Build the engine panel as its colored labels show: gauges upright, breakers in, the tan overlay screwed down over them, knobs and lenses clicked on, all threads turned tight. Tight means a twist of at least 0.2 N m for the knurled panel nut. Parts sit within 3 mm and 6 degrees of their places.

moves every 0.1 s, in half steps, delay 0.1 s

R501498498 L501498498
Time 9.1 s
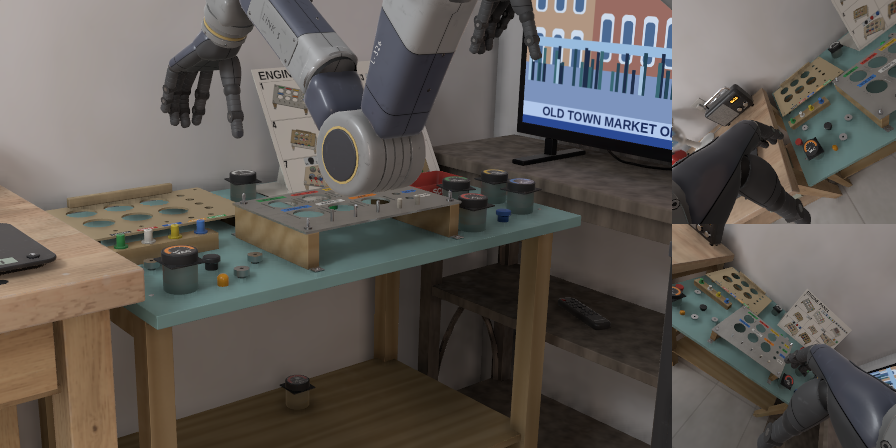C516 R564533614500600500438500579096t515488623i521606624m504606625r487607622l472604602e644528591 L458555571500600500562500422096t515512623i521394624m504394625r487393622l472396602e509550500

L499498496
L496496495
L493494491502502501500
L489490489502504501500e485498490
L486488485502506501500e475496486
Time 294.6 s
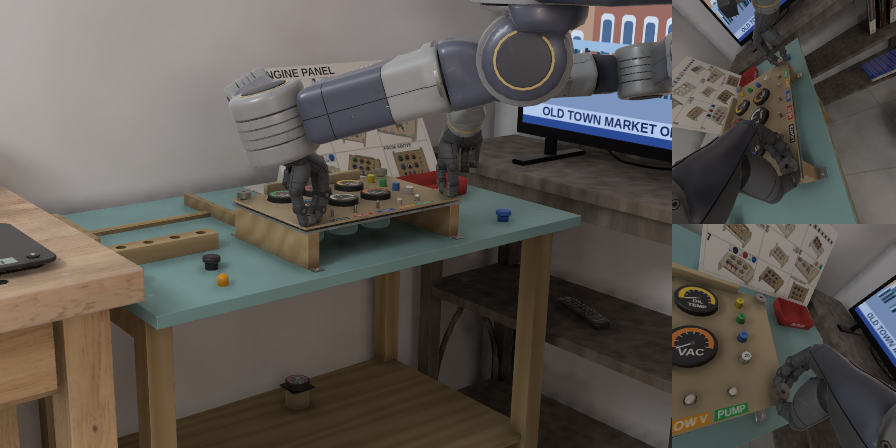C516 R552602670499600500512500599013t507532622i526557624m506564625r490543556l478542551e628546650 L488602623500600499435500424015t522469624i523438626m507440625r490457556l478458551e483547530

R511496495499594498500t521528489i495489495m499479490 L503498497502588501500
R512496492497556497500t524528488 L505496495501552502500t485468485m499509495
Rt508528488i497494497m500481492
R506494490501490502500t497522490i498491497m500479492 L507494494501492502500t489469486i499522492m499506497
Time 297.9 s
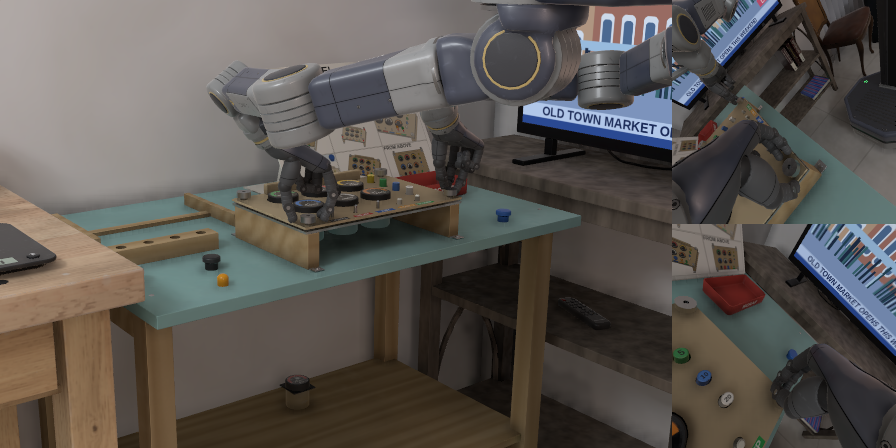C516 R552601673498600503565499576000t526547620i524556626m506559627r490542557l478542552e613549646 L489601624501600501405501468036t515479625i524427626m506428625r490460566l479461559e487545546

R496484485t491488504i500501499m500499498r500500504l501498505
R496478487t490479504i500511500m499508498r500499503l500499504
R497476488t491491502i500506500m499499498r500497504 L501498496
R500480494t495488501i500512500m500508499r500498504l500500502
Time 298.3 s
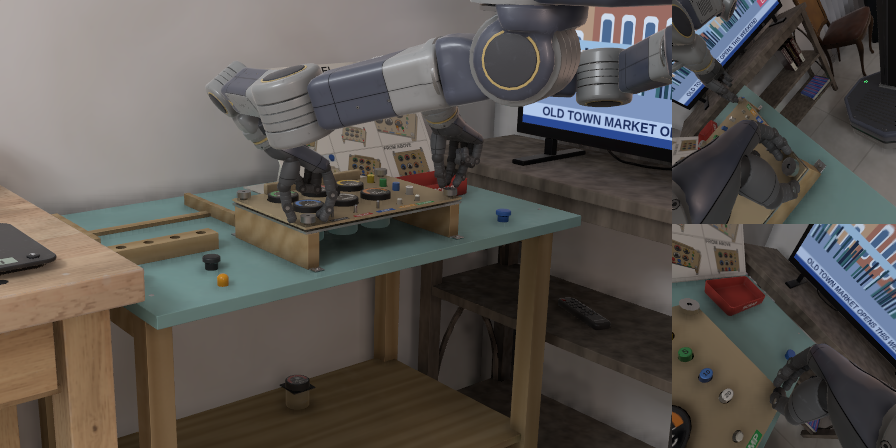C516 R552597671498600502564499577015t518532624i524561626m506563625r490541561l478540556e613548646 L488601623501600501405501468036t515479625i524427626m506428625r490460566l479461559e487545546

R502486499t498488500i500513499m500511500
Ri500512500l500500502
Rt500493500r500501501
Rr500501501
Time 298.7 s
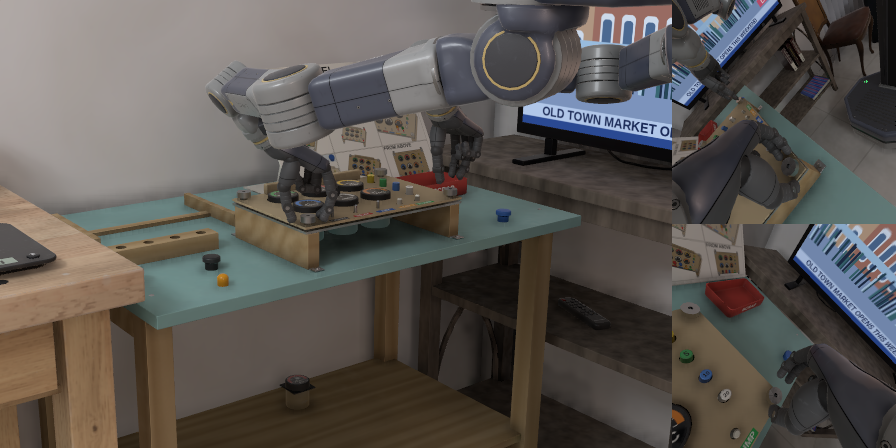C516 R552595671498600502564500577040t515520624i524574625m506574625r490539565l478540558e613546647 L488601623501600501405501468036t515479625i524427626m506428625r490460566l479461559e487545546

R501498498l501500501
Rr500500501
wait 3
R502498499
hold
R502498499
hold
hold
Rt500502500i500499500m500499500
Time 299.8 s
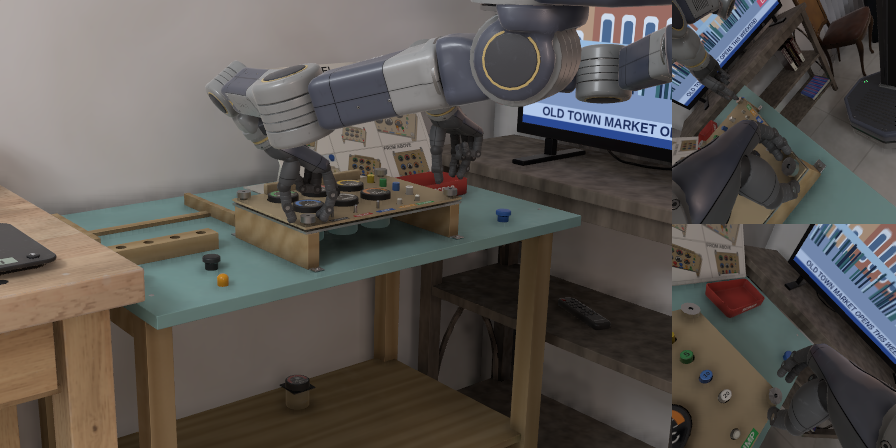C516 R552595671498600502564500577042t515518624i524575626m506575625r490540566l479540559e613546647 L488601623501600501405501468036t515479625i524427626m506428625r490460566l479461559e487545546

R507498496499500498500t501508499i500496499m500497499r500500499l500500499
R511498495497496497500t500502500i500498500m500499500r499500500l500499500
R507500496498472499500t500507499i500496499m500497499r500500499l500500499
R503500497500446500500t500498501i500501501m500500501r500500501l500500501e546490516
R504498499500434500500i500501500
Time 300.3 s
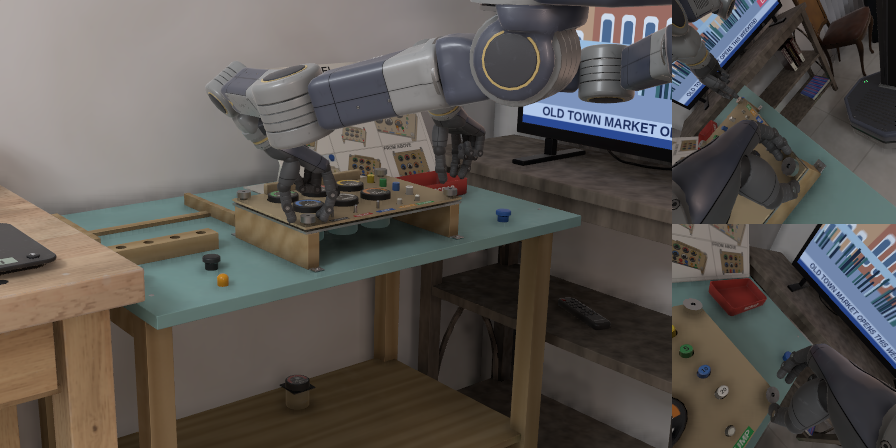C516 R553595670500600500556500583035t515523624i524572625m506573625r490540566l479539559e616546648 L488601623501600501405501468036t515479625i524427626m506428625r490460566l479461559e487545546

R504498499500438500500
R501504498500462500500t500498500
R501510498
R499510498
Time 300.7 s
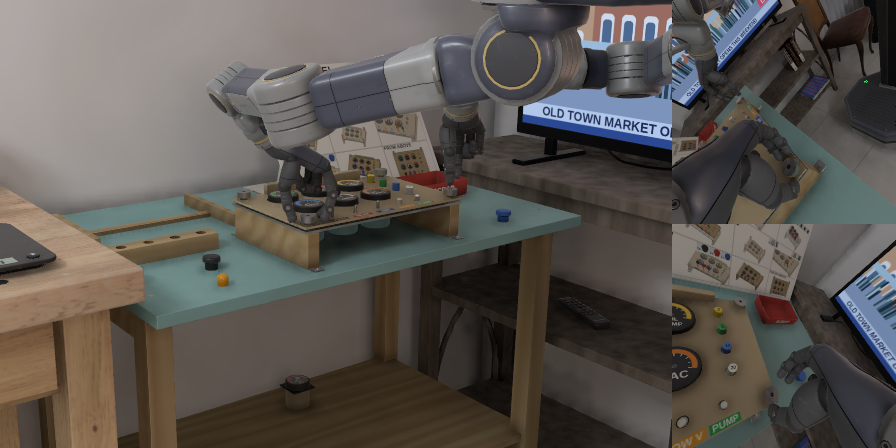C516 R553595670500600500518500598037t515521625i524573625m506573626r490540567l479539560e626545650 L489601623501600501405501468036t515479625i524427626m506428625r490460566l479461559e487545546

R502510499
R502510499500500500500
R502510499
R501510498
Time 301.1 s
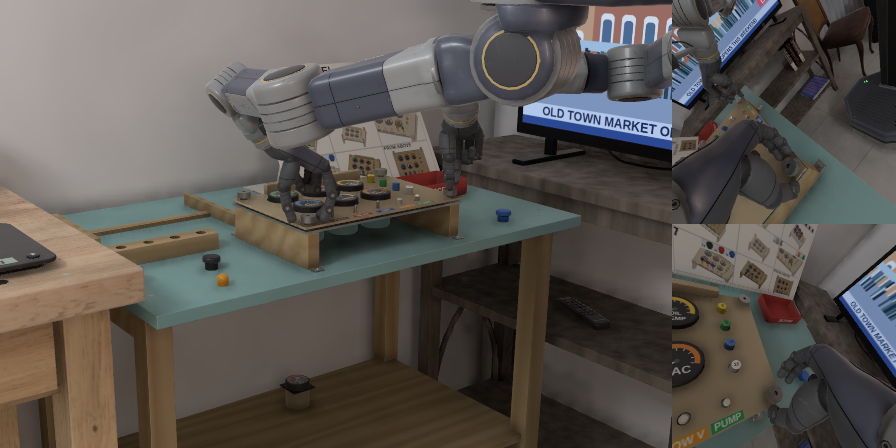C516 R553597670500600500518500598038t515520625i524573625m506573626r490540567l479539560e627546650 L488601623501600501405501468036t515479625i524427626m506428625r490460566l479461559e487545547

R501510498
R501510498e498498501
R502510499
R502508499
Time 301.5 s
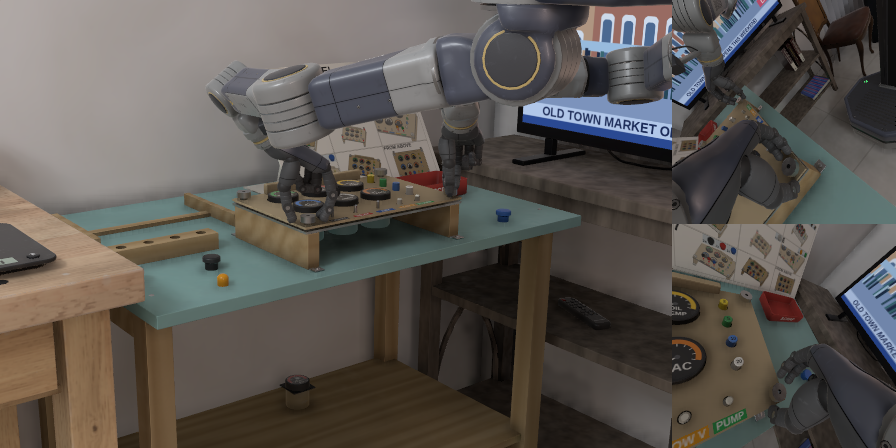C516 R553600670500600500517500598038t515520625i524573625m506573626r490540567l479539560e627547650 L489601623501600501405501468036t515479625i524427626m506428625r490460566l479461559e487545546

hold
hold
Rt500503500i500498500m500497500
Rt500506500i500496500m500494500
Ri500496500
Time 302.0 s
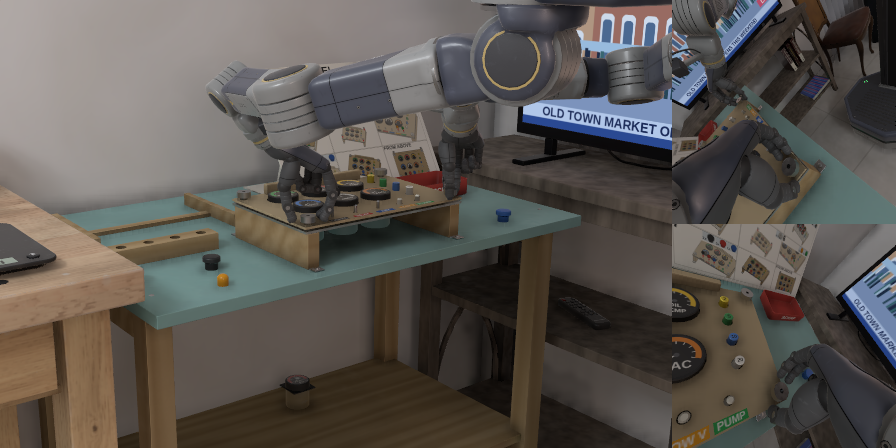C516 R553602670500600500517500598038t515520625i524573625m506573626r490540567l479539560e627547650 L489601623501600501405501468036t515479625i524427626m506428625r490460566l479461559e487545546

Rt500505500i500496500m500494500
Rt500505500i500496500m500494500
Rt500505500i500496500m500494500
Rt500505500i500496501m500494500
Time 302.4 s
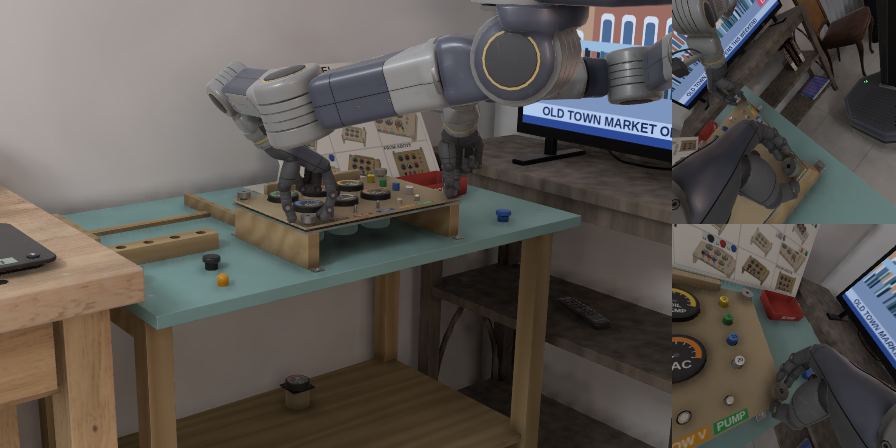C516 R553602670500600500517500598024t515527625i524568625m506565626r490540567l479539560e627547650 L488601623501600501405501468036t515479625i524427626m506428625r490460566l479461559e487545546

Rt500500499i500496500m500499499
Rt500499499i500495500
Ri500494500
Rt501511498i499495499m500494498r500500499l500500499
Rt502525492i498491496m499488495r500500497l500500497
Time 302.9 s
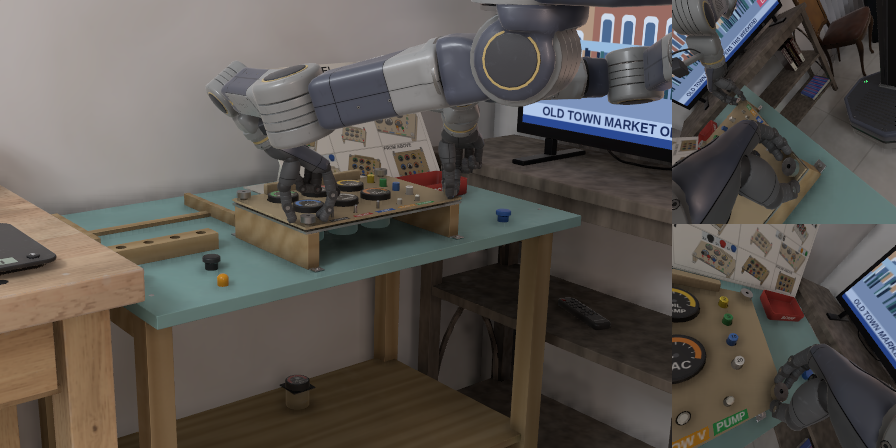C516 R553602671500600500518500598021t515527624i524562626m506563625r490540567l479539560e627547650 L488601623501600501405501468036t515479625i524427626m506428625r490460566l479461559e487545546

Rt502527491i498489495m499487495l501500497
Rr500500497
Ri498488496m500487495r500500497l501501498
Rr500500497l500500498
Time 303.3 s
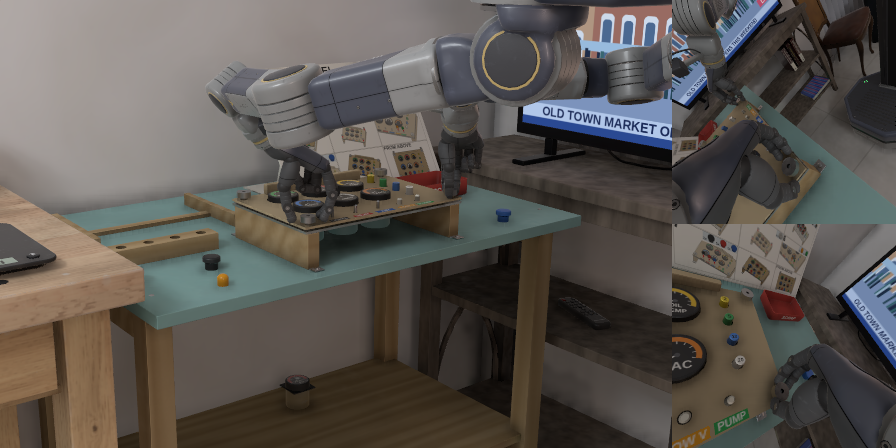C516 R553602670500600500517500598017t516530624i524562625m505562625r490540564l479539557e627547650 L488601623501600501405501468036t515479625i524427626m506428625r490460566l479461559e487545546

R502498499500502500500r500500497l500500498
R502498499500538500500r500500497l500500498
R502498499501582502500e424510479
R502498499500602500500t503526490m499486494r500501497l500501498
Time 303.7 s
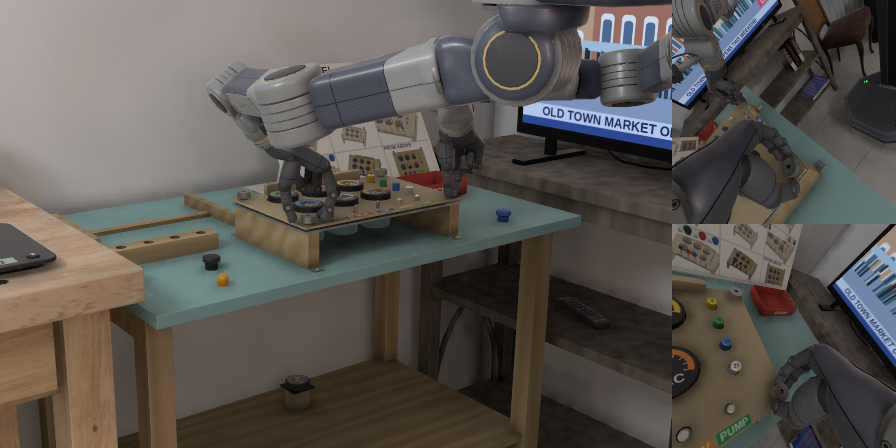C516 R553602671500600500537500593017t513530624i524561625m506563626r490540560l479540554e623548649 L489601623501600501405501468036t515479625i524427626m506428625r490460566l479461559e487545546

R503498497500604500500t507529488i498488495m499483492l500501498
R505498495500572500500t512532487i497488495m499481491l500501498
Rt515532486i497488495m499480490r500501499
Rt518531487m499479490l500501499
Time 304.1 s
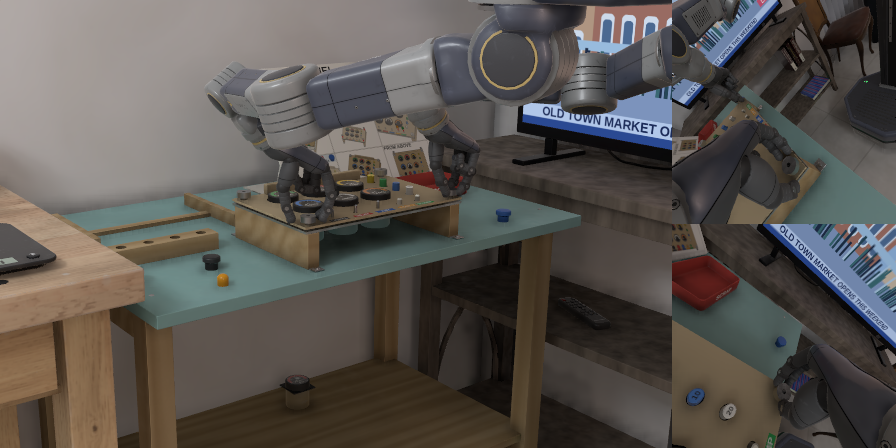C516 R552602671500600500584500554013t505533622i525558624m506564626r490541557l478541552e607550643 L488601624501600501405501468036t515479625i524427626m506428625r490460566l479461559e487545546

Rt519531486r499501499
R503498497500500500500
Rt520532486i496488495m498479489r499502499
hold
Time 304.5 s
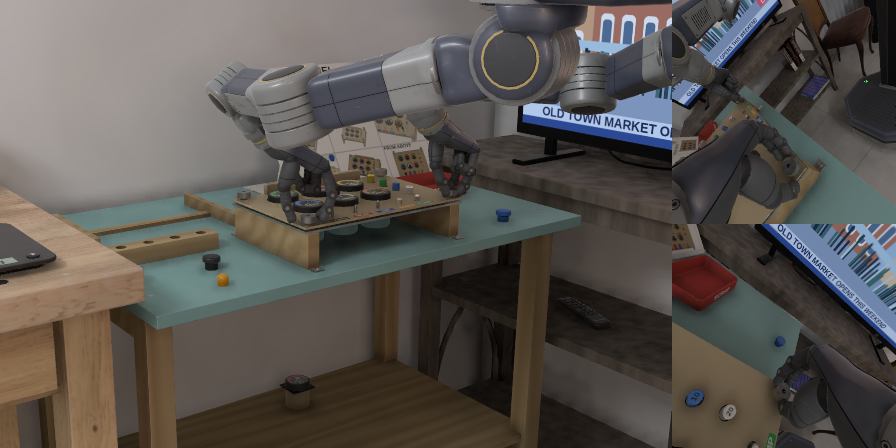C516 R552602671500600501584500554013t506533622i525558624m507564626r490542556l478542551e606550643 L488601623501600501405501468036t515479625i524427626m506428625r490460566l479461559e487545546

Rt522532486i496487495
R504498499500500500500
Rt522532485i495486494m504481491
hold
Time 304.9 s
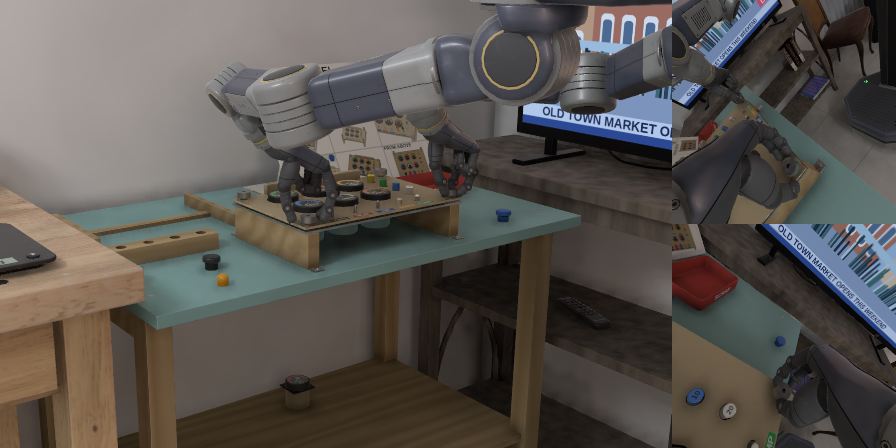C516 R552602671500600501584500555012t508533623i526559625m501562625r490543556l478542551e606550642 L488601623501600501405501468036t515479625i524427626m506428625r490460566l479461559e487545546

Ri495484493
Rt520532485m501479490
R502498499500500500500
hold
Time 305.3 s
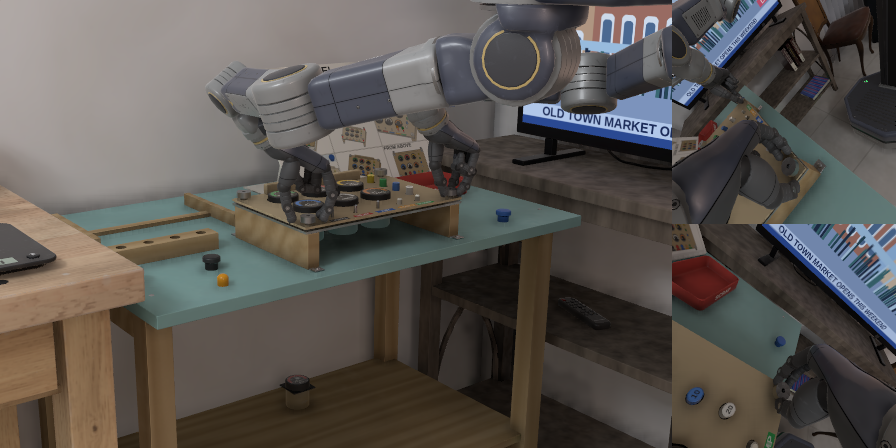C516 R552602671500600501583499555014t510533623i525559625m506563626r490543556l478542551e606550642 L488601623501600501405501468036t515479625i524427626m506428625r490460566l479461559e487545546

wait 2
Rt513522492i496489495m499485493
Rt504505499i499497499m500496499
Rt500499500i500501500m500501500
Rt501498500i500503500m500502500
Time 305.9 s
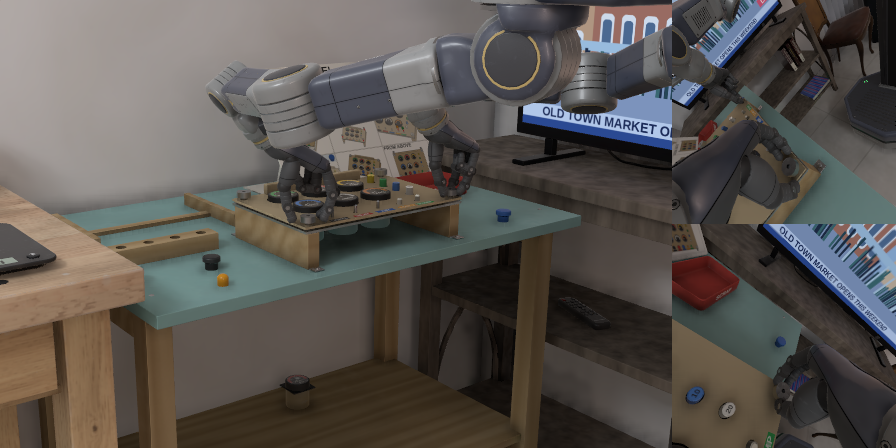C516 R552602671500600501583499556016t509531624i526559625m507565626r490543556l478542551e606550642 L488601623501600501405501468036t515479625i524427626m506428625r490460566l479461559e487545547

Rt501497500i500504500m500503500
Rt502495500i500506500m500504499r500499501l500500501
Rt504490500i499511500m500509499r500498504l501498503
Rt504493500i499509500m500505499r500499503l501497504
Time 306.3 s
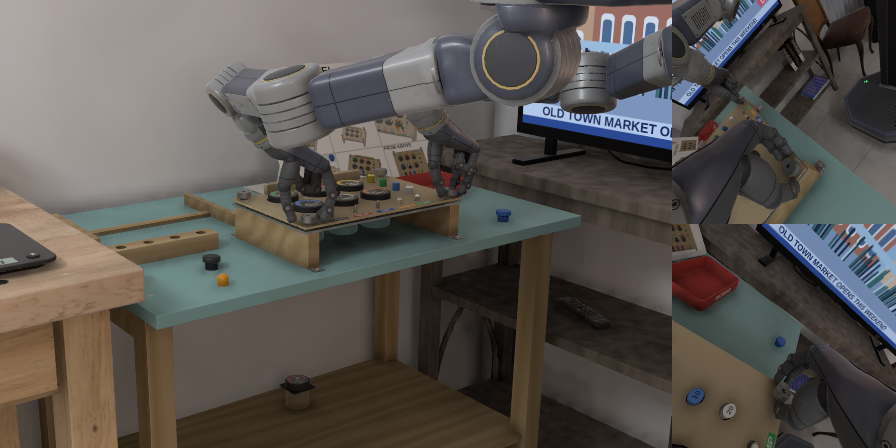C516 R552602671500600501583499555023t510528624i526564625m507568626r490543556l478542551e606550642 L488601623501600501405501468036t515479625i524427626m506428625r490460566l479461559e487545546

Rt503496501i498505501r500499506l500499504
Rm500499500r500499505l500500502
Rr500500504l500500502
Rt501501500r500500502
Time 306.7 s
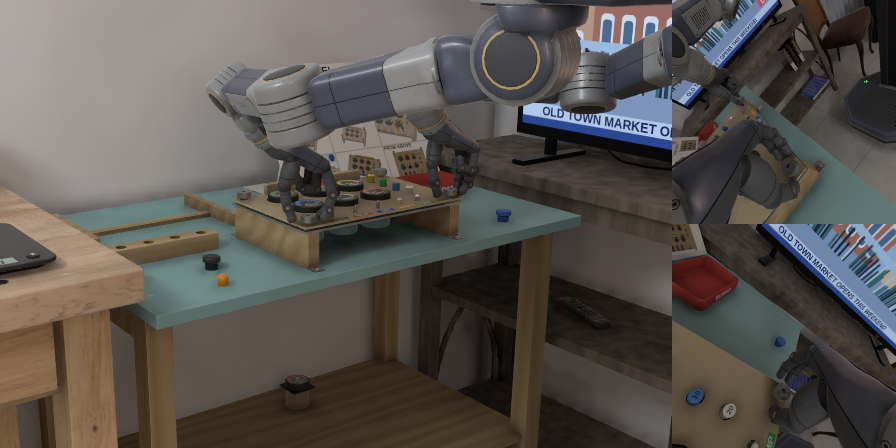C516 R552602671500600501583499555037t514521624i524572626m507573625r490540563l478540556e606550642 L488601623501600501405501468036t515479625i524427626m506428625r490460566l479461559e487545546

Rr500500502l500500502
Rl501500502
Rr500500502
hold
Rl500499501
R503500497500502500500
R503500497498504501500
hold
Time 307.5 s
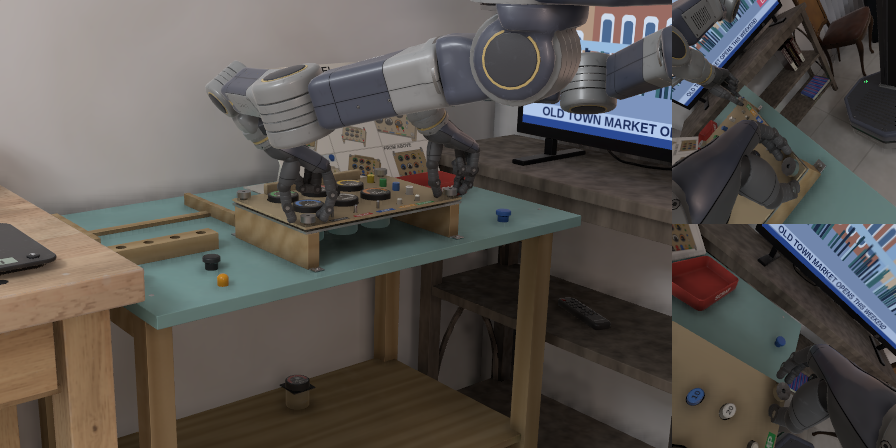C516 R552602671500600501584499555036t515522624i524572626m507573625r490540566l478539559e606550642 L488601623501600501405501468036t515479625i524427626m506428625r490460566l479461559e487545546

hold
Lt500501500m500499500
R504498499 L503500495
L503500495499494502500
L503500495499480502500
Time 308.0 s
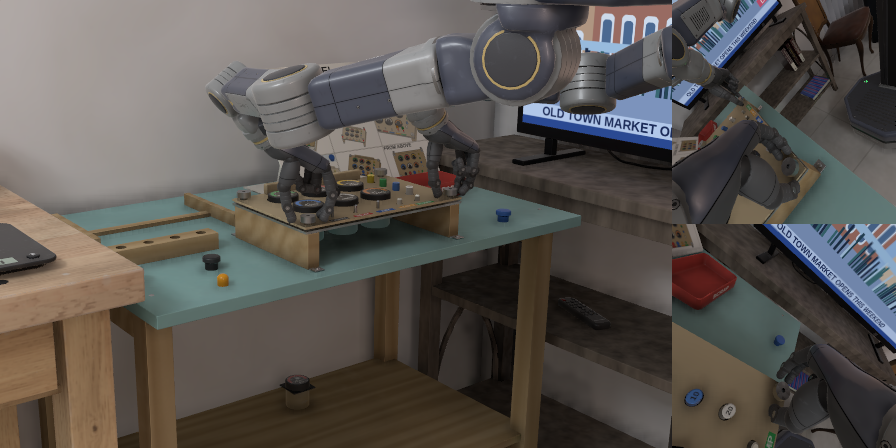C516 R552602671500600500584500554036t515522624i524572626m507573625r490540566l478539559e606550642 L488601623501600501405501468037t515479625i524427626m506427625r490460566l479461559e487545546

L503498497500464500500
L501498498500448500500
L501498498500442500500e486512442
L501498498502448499500
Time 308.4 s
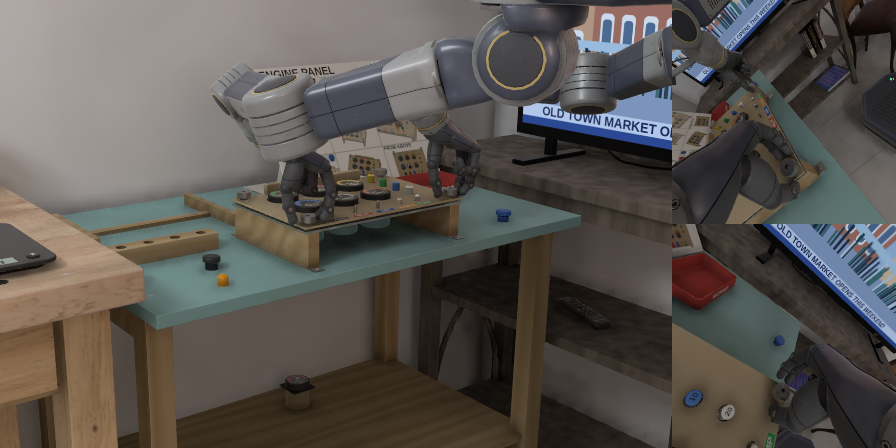C516 R552602671500600500584500554036t515522624i524572626m507573625r490540566l478539559e606550642 L488601623500600500417500445037t515480625i524427626m506427625r490460566l479461559e485548537

L502498499502462499500t500494500i500506500m500505500
L502498501500480500500
L501500502t500494500i500506500m500505500
Lt500495500i500506500m500505500
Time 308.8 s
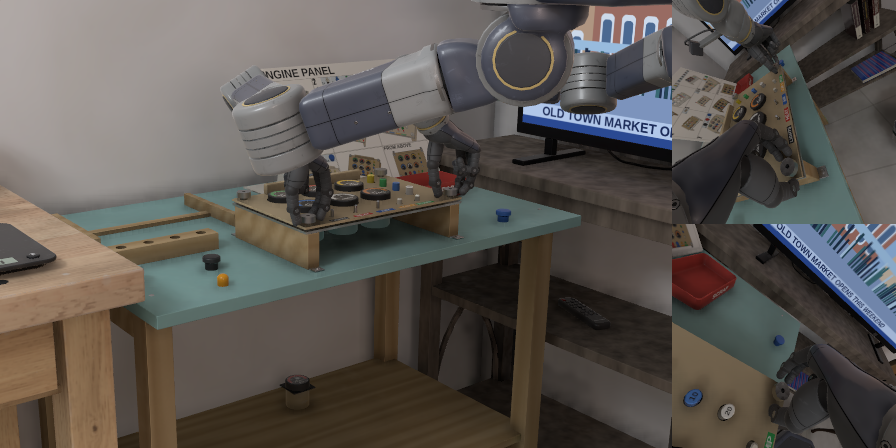C516 R552602671500600500584500554036t515522624i524572626m507573625r490540566l478539559e606550642 L488601623500600501436500424032t515477625i524430626m506429625r490460566l479461559e483549529

L502498499t500495500i500506500m500505500
Lt500495500i500506500m500505500
L501498498500514500500t500500499i500501499m500505500
L502500499500556500500m500505500
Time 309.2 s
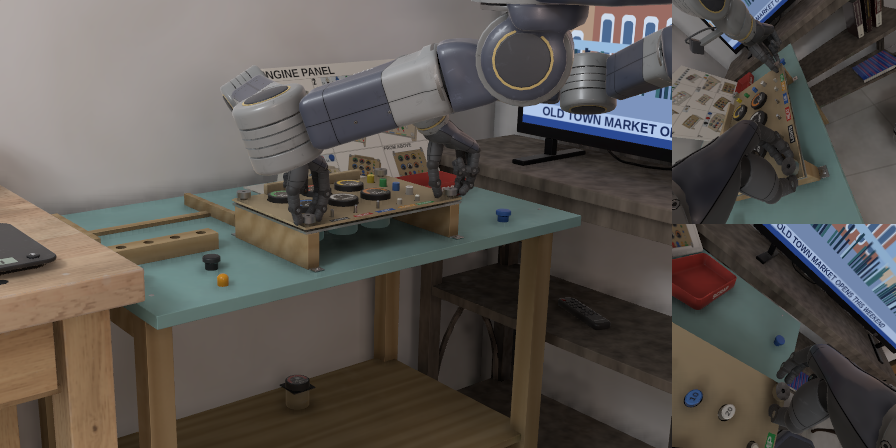C516 R552602671500600500584500554036t515522624i524572626m507573625r490540566l478539559e606550642 L488601623500600500436500423021t515472625i524436626m506436625r490460566l479461559e483549529

L502500499500590500500t500495499i499506499m500501500e522472604
L504500499500596500500t502481495i498513497m500506496r500499498l500500499
L504498499501590502500t503473491i497517495m500510494r500500497l500500497
L503496497501560502500t502473490i497519494m500510495l501500497
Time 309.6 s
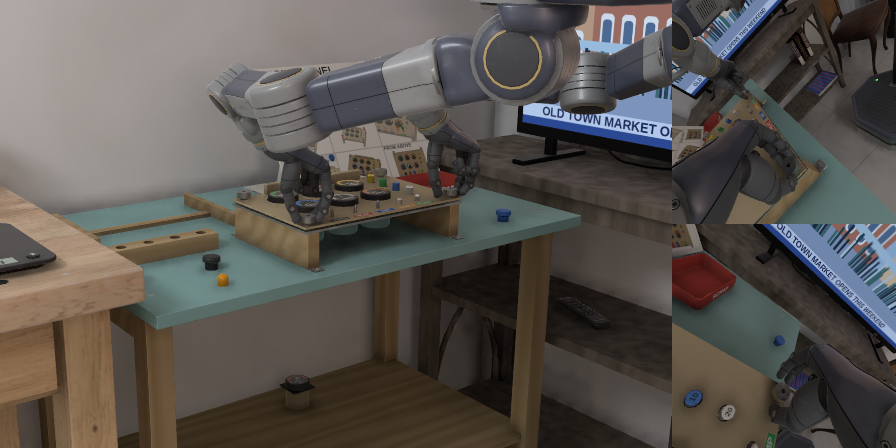C516 R552602671500600500584500554036t515522624i524572626m507573625r490540566l478539559e606550642 L488601623500600500408500460018t515470624i524435626m506439626r490460566l479461559e488545547

L503496497500524500500t500470488i496521492m500509496r500500497
Lt499467486i496523492m500509496r500500497l501499498
Lt500466485i496524491l500500498
R501498498 L503498495500500500500m499509496r500500497l500500498
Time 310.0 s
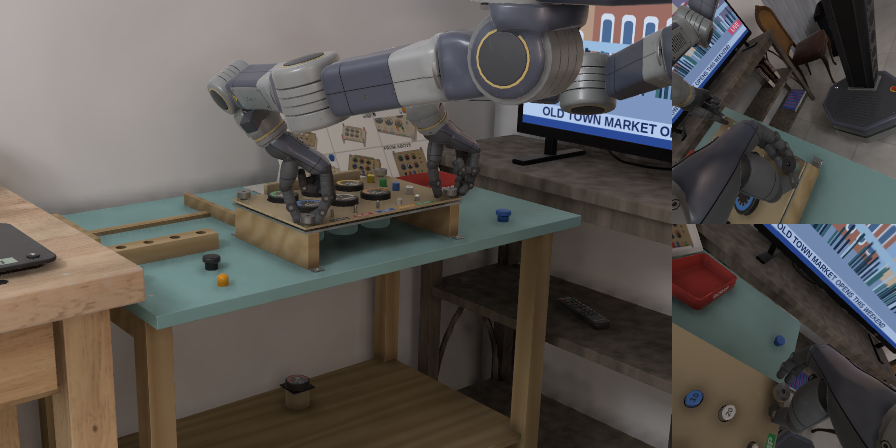C516 R552602671500600500584500554036t515522624i524572626m507573625r490540566l478539559e606550642 L488602624500600501400500495013t515467624i524435627m506443623r490460562l479461556e493542557

Li496524490l500500498
hold
Lt507469485i496525490m500506496r500499498l500499498
L503498497
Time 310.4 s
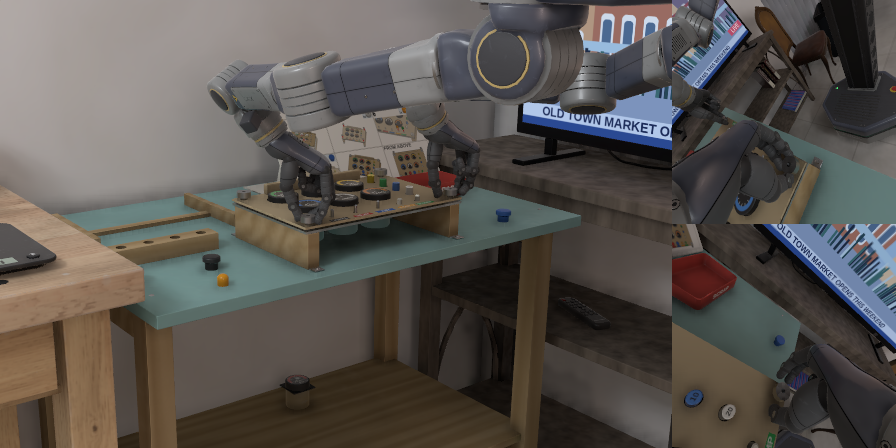C516 R552602671500600500584500554036t515522624i524572626m507573625r490540566l478539559e606550642 L488602624501600501400501496011t512466624i524436626m505445623r490460559l479460553e493542558

hold
Lt508469485m501504498r499499498l500499499
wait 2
Lt504482494i496514496m500502500
Lt500498500i499501500m499500500r500500501
Lt499501500i500499500m499499500
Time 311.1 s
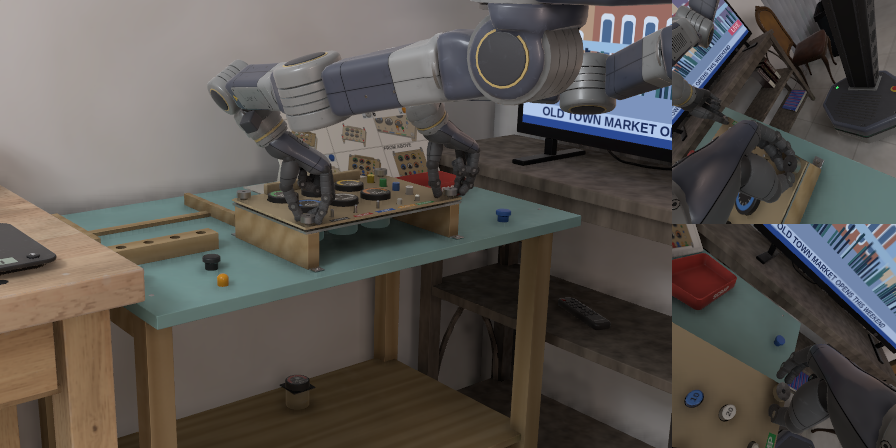C516 R552602671500600500584500554036t515522624i524572626m507573625r490540566l478539559e606550642 L488602624501600501400501495011t513466624i527435627m506446622r490459556l478459551e493542558

Lt500502499i500498499m500497499
Lt500502499i500497499m500496499
Lt501506500i500494500m500491501r500500502l500501501
Lt502511501i499492500m501484503r500501504l500500503
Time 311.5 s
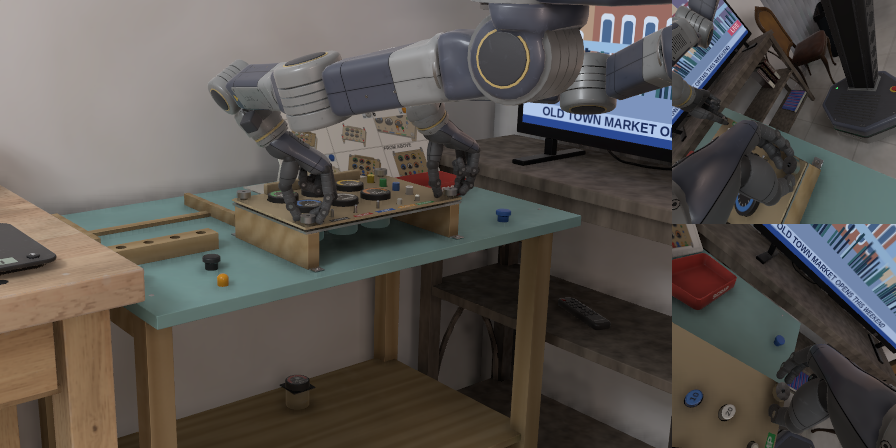C516 R552602671500600500584500554036t515522624i524572626m507573625r490540566l478539559e606550642 L489602624501600501400501496017t512470623i526433626m505442621r490459557l478459551e493542558

Lt502509501i498495500m501484503l500501503
Lt502505500i498499499m501492502l501503504
Lt501501500r500500502l501502504
Li499501500r500500502
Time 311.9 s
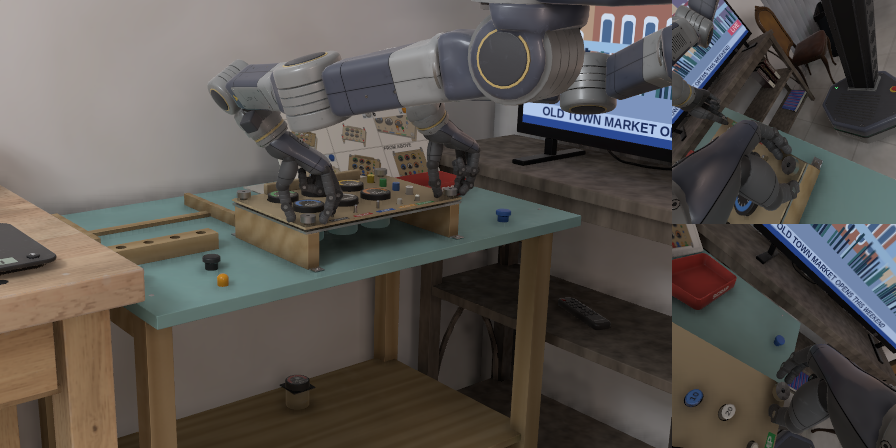C516 R552602671500600500584500554036t515522624i524572626m507573625r490540566l478539559e605550642 L488602624500600501400501495037t515479624i525427625m506427625r490460561l478461556e493542558

Lr500500502
Lr500500502l500500502
Lr500500502
Lr500500502
Lr500500502
hold
L506498498
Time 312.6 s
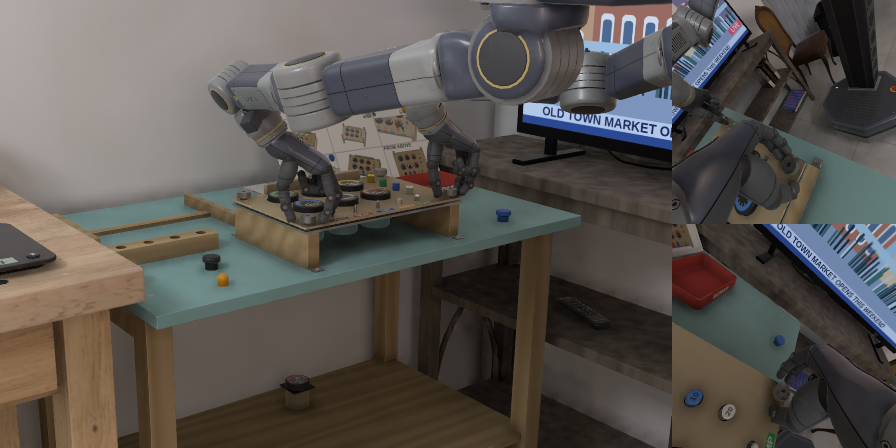C516 R552602671500600500584500554036t515522624i524572626m507573625r490540566l478539559e605550642 L488602624500600501400501495036t515479624i524428626m506427625r490460566l478461559e493542558

hold
hold
hold
L503498495t500501500i500499500m500499500
L504496493
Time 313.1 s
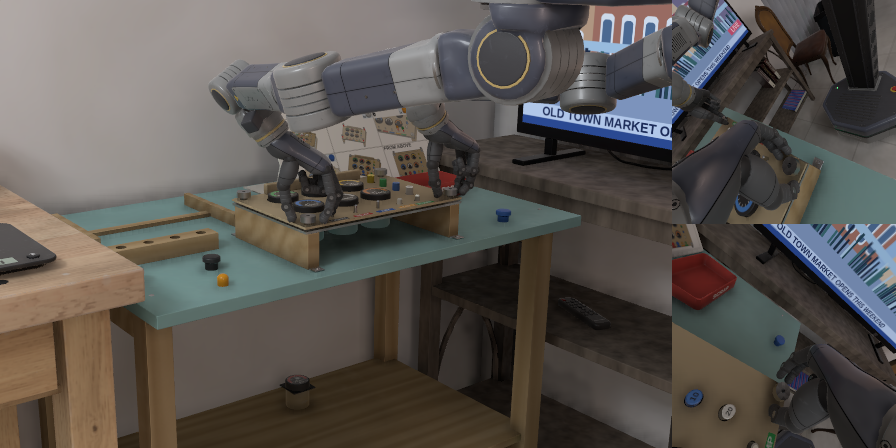C516 R552602671500600500584500554036t515522624i524572626m507573625r490540566l478539559e605550642 L489602624500600501400500495036t515479624i524428626m506427625r490460566l478461559e493542558

L502496491501490502500
L502498493501468502500
L503500495500448500500
L501498498499432498500e471524425
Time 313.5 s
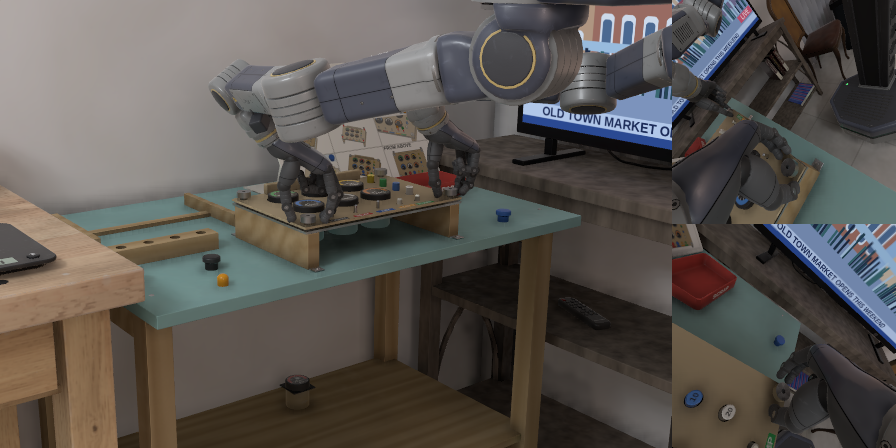C516 R552602671500600500584500554036t515522624i524572626m507573625r490540566l478539559e606550642 L489601623499600501402500479038t515480624i524427626m506426625r490460566l478461559e490544552

L501498498500422500500
L501498498500420500500
L504498499501424498500e487514429
L504498499502436499500
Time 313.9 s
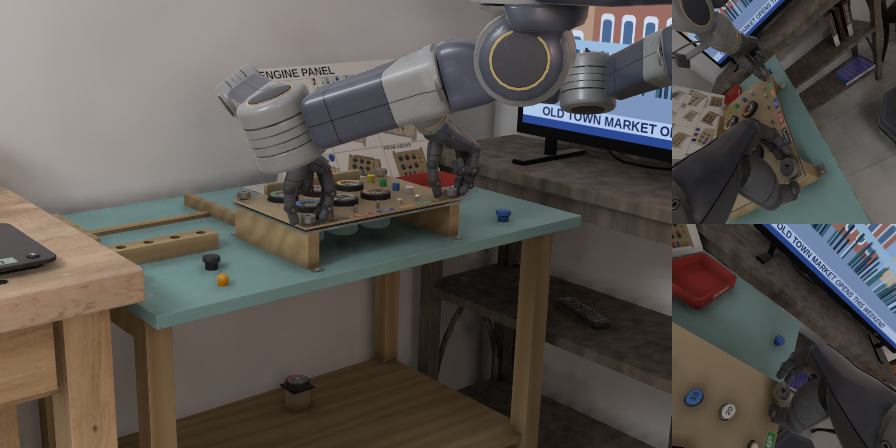C516 R552602671500600500584500554036t515522624i524572626m507573625r490540566l478539559e606550642 L489601623499600500425499434038t515480624i524427626m506426625r490460566l478461559e484550533

L502498499500456500500t500495500i500506500m500505500
L501498502500478500500
L499498502t500495500i500506500m500505500
Lt500496500i500507499m500505500
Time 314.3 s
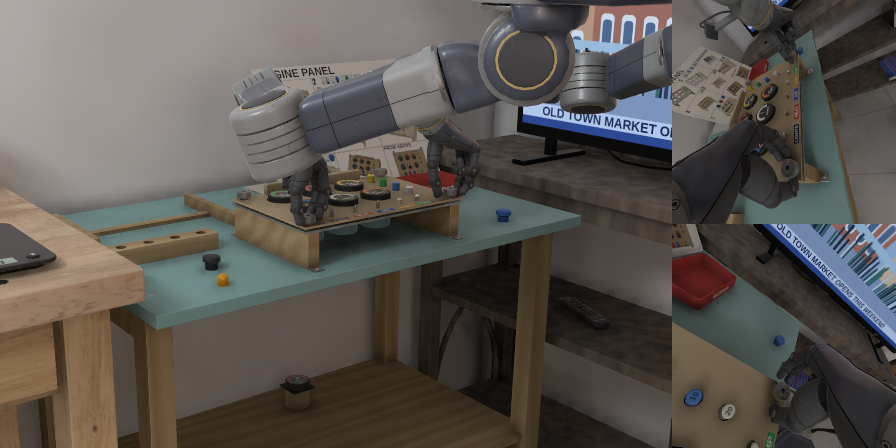C516 R552602671500600500584500554036t515522624i524572626m507573625r490540566l478539559e605550642 L488601623500600500452500412029t515476624i524432626m506431625r490460566l478461559e483550525

Lt500496500i500506500m500505500
Lt500496500i500506500m500505500
L502498499500520500500t500501500i499500500m500505500
L502500499500558500500i500500499m500505500
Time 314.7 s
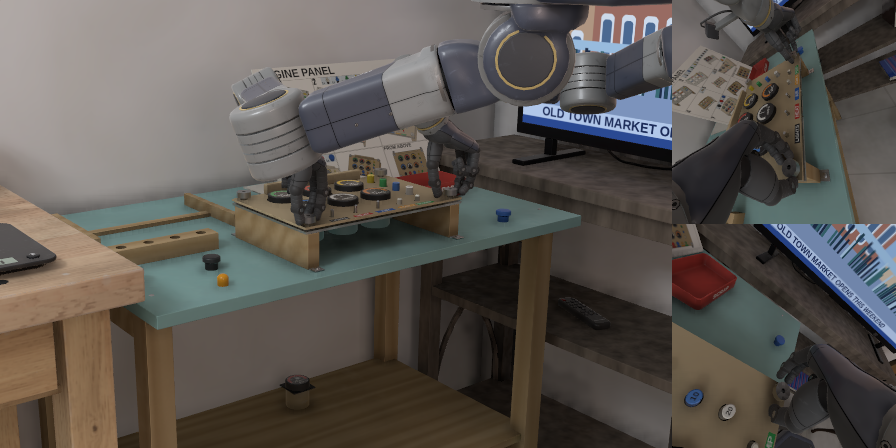C516 R552602671500600500584500554036t515522624i524572626m507573625r490540566l478539559e605550642 L488601623500600500450500413022t515473625i524437626m506437625r490460566l478461559e483550525

L502500499500588500500m500505500
L504500501498600501500t500496499i500504499m500501499e525468613
L506500500500594500500t502482496i498511498m500506497r500500498l501499499
L504496499502556499500t503470490i497516495m499511494r500500497l501499497
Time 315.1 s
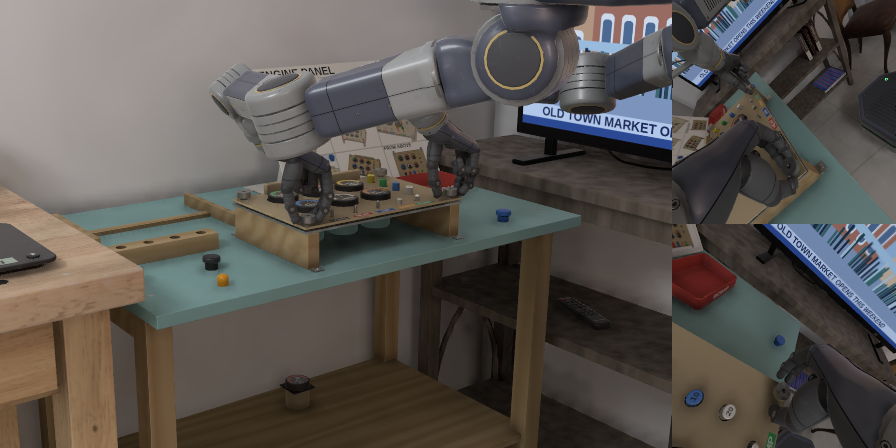C516 R552602671500600500584500554036t515522624i524572626m507573625r490540566l478539559e605550642 L489601624500600500408500461019t515473624i524436625m506441625r490460566l478461559e486547542

Lt503466486i497519493m499513493
Li497520492m499509495r500500497l501500497
Lt505468486i497522491m500508496r500500497
L503498497500500500500t509471487i497523491m500508497l500500498
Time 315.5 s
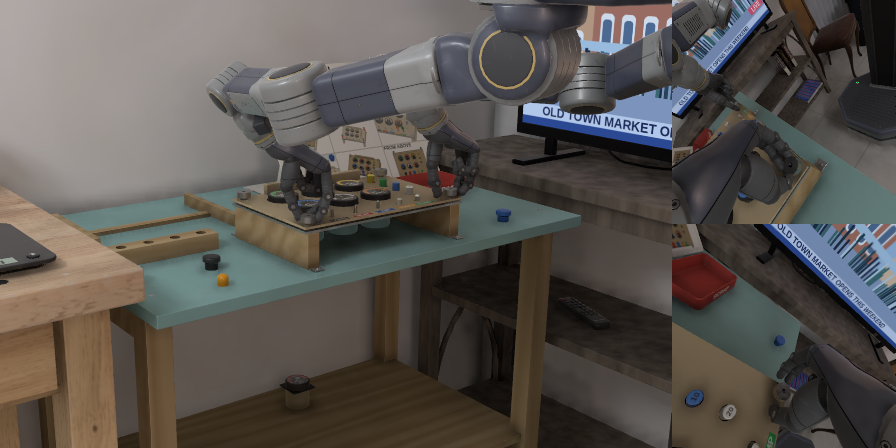C516 R552602671500600500584500554036t515522624i524572626m507573625r490540566l478539559e606550642 L488601624501600501403501476009t511466623i523437626m506447621r490460562l479460556e489545550

Li497524491r500500497l500500498
hold
Lt510471487m499505498r500499497l500499498
Lt508476491i499519493m499503499r500500498
